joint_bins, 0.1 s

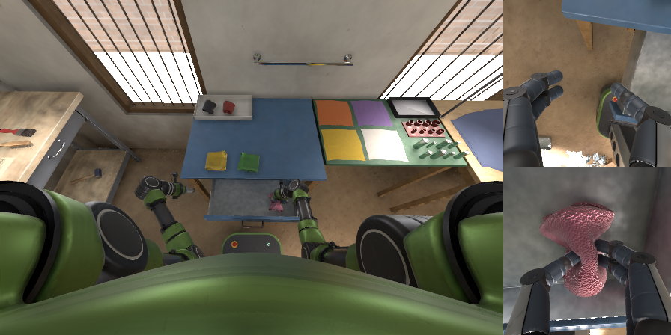R joints 2 -7 74 41 -74 75, 378 -163 695, 0 -1 -100, -1 -100 1, 16, tips 0 -16 144, 12 17 146, -12 17 146. L joints 38 -11 106 37 -103 55, 383 363 853, 25 10 -96, 6 -99 -9, 65, tips 0 42 145, 12 -40 146, -12 -40 146. Torso joints 719. Base. Head 0 63. Camera 95 0 1705, 45 0 -89, 0 -100 0

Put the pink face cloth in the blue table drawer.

130 129 125 128 128 125 2 128 128 128 128 128 128 128 128 128 128 128 128 128 128 128 131 128 128 128 128 128 128 128 128 128 128 128 128 128 128 128
